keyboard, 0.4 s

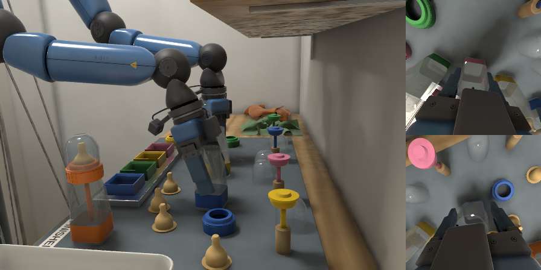R 10 239 614, 32 94 -12, -35 0 -94, 78. L 22 242 888, 0 100 1, 34 1 -94, 57. Base. Camera 306, -1 24 97, 100 5 0

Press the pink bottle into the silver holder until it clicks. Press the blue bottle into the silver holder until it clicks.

R> f1 x28 L> r4 x6
